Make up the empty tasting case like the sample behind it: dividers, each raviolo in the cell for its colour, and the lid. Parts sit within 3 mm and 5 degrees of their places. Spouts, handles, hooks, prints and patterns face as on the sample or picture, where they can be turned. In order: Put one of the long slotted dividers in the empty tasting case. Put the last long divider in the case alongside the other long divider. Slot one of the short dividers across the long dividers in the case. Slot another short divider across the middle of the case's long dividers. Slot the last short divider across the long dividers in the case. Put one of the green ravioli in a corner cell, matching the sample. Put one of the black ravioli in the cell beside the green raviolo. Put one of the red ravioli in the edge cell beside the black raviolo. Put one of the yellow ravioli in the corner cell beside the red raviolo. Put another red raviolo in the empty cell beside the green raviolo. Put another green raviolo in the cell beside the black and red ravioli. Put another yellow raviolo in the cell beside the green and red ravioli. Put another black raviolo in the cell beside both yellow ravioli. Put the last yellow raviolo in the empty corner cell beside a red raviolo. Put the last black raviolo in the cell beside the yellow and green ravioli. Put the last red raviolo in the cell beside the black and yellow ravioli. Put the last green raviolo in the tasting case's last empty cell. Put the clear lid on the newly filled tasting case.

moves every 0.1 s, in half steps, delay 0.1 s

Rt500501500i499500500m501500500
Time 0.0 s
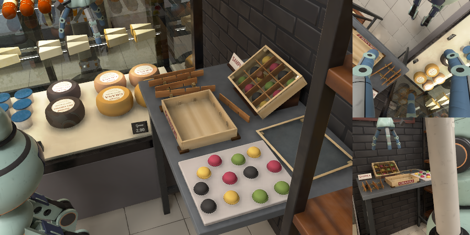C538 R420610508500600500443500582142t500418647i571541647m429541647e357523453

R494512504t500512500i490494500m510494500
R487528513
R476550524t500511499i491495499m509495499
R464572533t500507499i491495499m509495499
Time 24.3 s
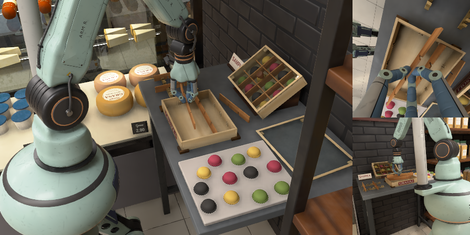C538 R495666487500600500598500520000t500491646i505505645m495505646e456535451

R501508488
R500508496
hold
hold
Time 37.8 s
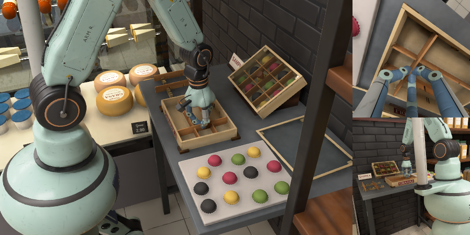C538 R507677468505600499472502596000t500491646i505505646m495505646e465539446

hold
R500506500499500503500
R500512500498500505500
R500514500
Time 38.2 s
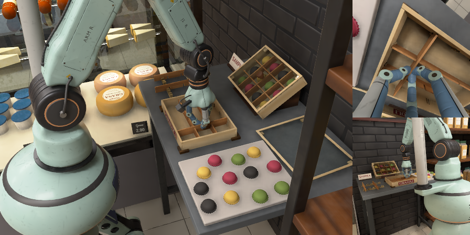C538 R507678468503600498472503596000t500491646i505505646m495505646e466540447

R500512500499500503500
R500506500499500503500
hold
hold
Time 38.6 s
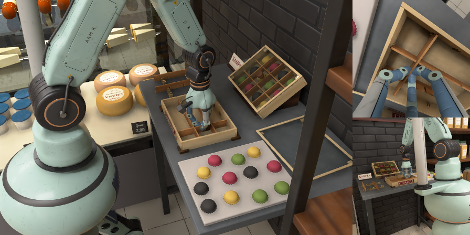C538 R507679468501600498472503596000t500491646i505505646m495505646e467541448

R500504500t500514493i484490489m516490489
R500500500t500501500i499500500m501500500
R500498500t500498500i502501500m498501500
R500494500t500496500i503502500m497502500
R500478500t500492499i507503499m493503499
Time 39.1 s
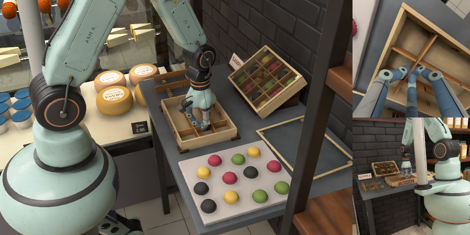C538 R507678468501600497472503596003t500490647i507506647m493506647e467541447

R499460503t500492499i507502500m493502500
R492456521t500495499
R487460545t500499500i504501501m496501501
R479476571
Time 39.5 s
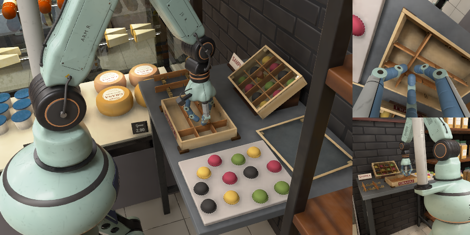C538 R506671469501600498472503596017t500481646i513508646m487508646e462537446

R472490591503500501500
R470498596i501500500
R471500598
R471500598501498502500
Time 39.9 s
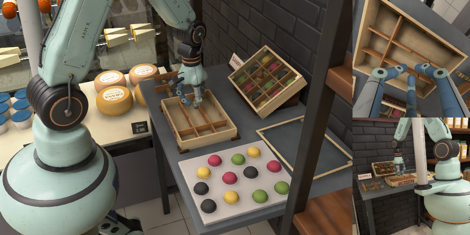C538 R500668488501600498472502596019t500482647i515509647m485509647e459537452

R470502596503498501500
R470502596
R469500599
R470500596
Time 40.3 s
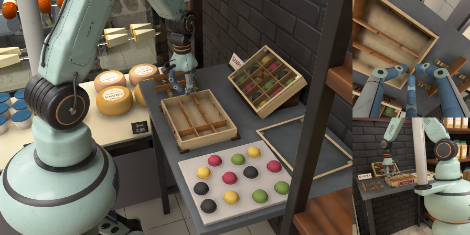C538 R494668509501600498471502596019t500482647i515509647m485509647e458541463

R471500594503498501500
R474502584
R478504569503500501500
R486506548
